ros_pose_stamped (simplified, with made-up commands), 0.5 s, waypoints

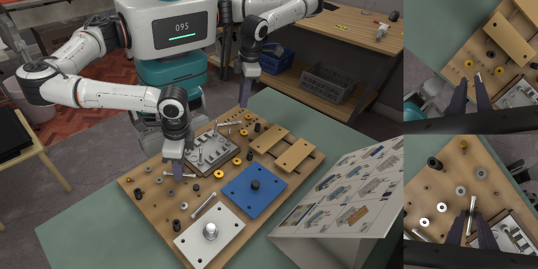R 478 -193 37, 0 0 -100, -81 59 0, 26. L 358 126 104, 0 0 -100, 89 -45 0, 17. Base. Camera 890 -369 619, -62 38 -69, 51 86 1
right_pose: {position: {x: 0.4783, y: -0.1930, z: 0.0365}, orientation: {x: -0.452, y: 0.892, z: 0.001, w: 0.001}}
right_gripper: {position: 0.0256}
left_pose: {position: {x: 0.3579, y: 0.1258, z: 0.1041}, orientation: {x: -0.852, y: -0.524, z: 0.000, w: 0.001}}
left_gripper: {position: 0.0174}
base: {forward: 0.0000, left: 0.0000, turn_left: 0.000}

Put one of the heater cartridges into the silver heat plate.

right_pose: {position: {x: 0.4783, y: -0.1929, z: 0.0362}, orientation: {x: -0.452, y: 0.892, z: 0.001, w: 0.002}}
right_gripper: {position: 0.0087}
left_pose: {position: {x: 0.3577, y: 0.1257, z: 0.1044}, orientation: {x: -0.852, y: -0.524, z: 0.000, w: 0.001}}
